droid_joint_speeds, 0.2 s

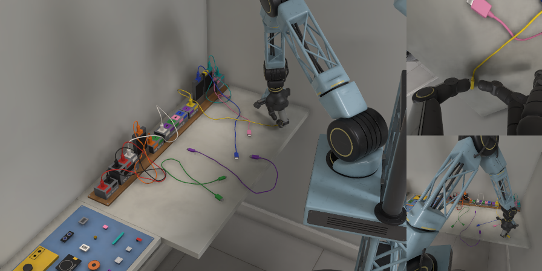R joints 40 49 -19 113 24 16 -26, 372 -529 847, -6 -14 -99, 65 -76 7, 13, tips 0 -20 158, 30 125 157, 0 17 160, -30 125 157. Torso joints 591. Base. Camera 116 1435 2290, 22 -76 -61, -96 -27 -2

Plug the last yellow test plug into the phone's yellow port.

[-0.30, 0.16, -0.24, -0.04, 0.05, 0.01, 0.30, 0.91, 0.000, 0.000, 0.000, 0.000, 0.000, 0.000, 0.000, 0.000, 0.000, 0.000, 0.000, 0.000, 0.000, 0.000, 0.000, 0.00]
